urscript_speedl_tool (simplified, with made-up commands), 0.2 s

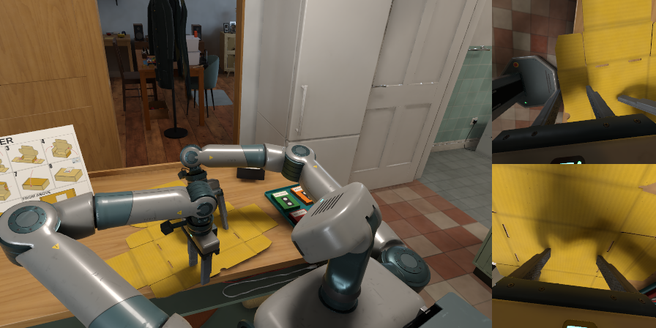R -89 713 803, 23 92 -32, 82 0 58, 115. L -100 711 641, -4 100 6, -57 -7 82, 62. Base. Camera 1631, 2 49 87, 100 -5 0

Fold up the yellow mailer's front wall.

right: speedl(in_tool([0.000, 0.000, 0.000, 0.00, 0.00, 0.00]), a=5)
right: rq_move(24)
left: speedl(in_tool([-0.001, 0.018, -0.061, 0.00, 0.00, 0.00]), a=5)
left: rq_move(135)
set_base([0.000, 0.000, 0.00])
